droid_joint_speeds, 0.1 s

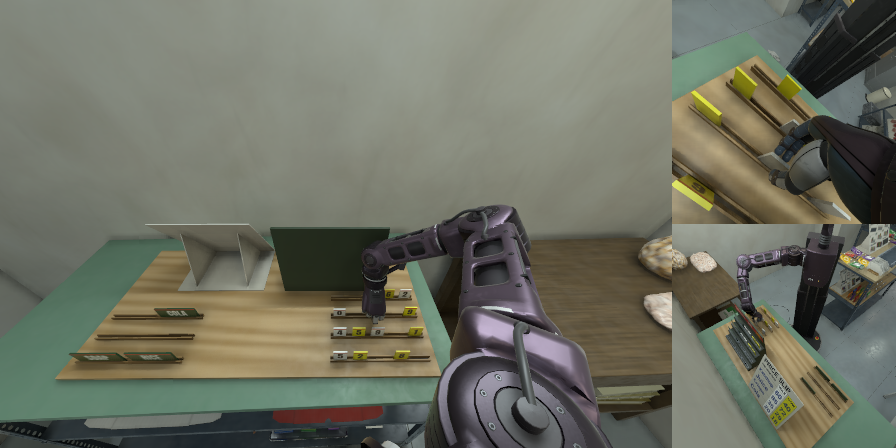R joints 81 70 -122 95 102 -61 -127, 345 -365 58, 25 -18 -95, -77 56 -31, 17, tips 12 25 104, 20 55 105, 5 55 105, -8 34 56, -18 32 50. Torso joints 790. Base. Camera 120 -55 683, 63 -46 -63, -59 -81 0

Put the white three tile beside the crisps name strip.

[-0.01, -0.02, 0.00, -0.01, 0.01, 0.01, 0.00, 0.78, 0.000, 0.000, 0.000, 0.000, 0.000, 0.000, 0.000, 0.000, 0.000, 0.000, 0.000, 0.000, 0.000, 0.000, 0.000, 0.000, 0.000, 0.000, 0.00]
